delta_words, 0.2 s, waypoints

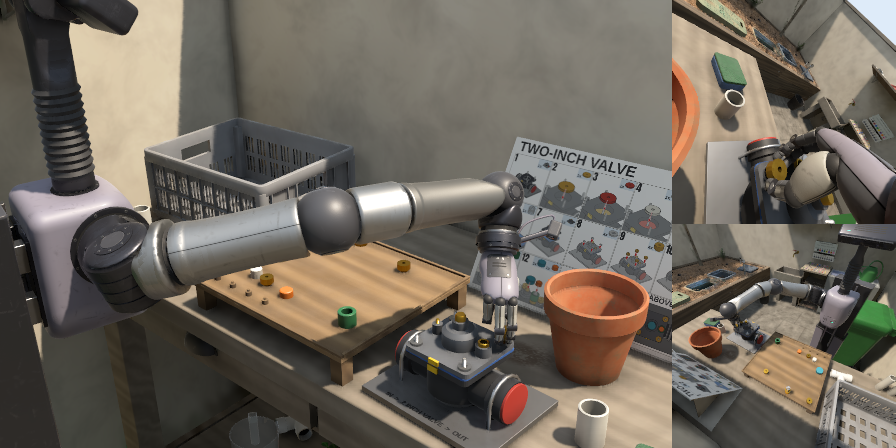R 222 644 994, 0 100 1, -17 0 -99, 20, tips 10 23 104, 20 55 105, 5 56 105, -8 34 51. Base. Camera 768, -2 42 91, 100 4 0

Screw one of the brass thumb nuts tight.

R up 1 near 1 ccw 16 open 5t502496500i499503500m500502500r500500501 B501500500
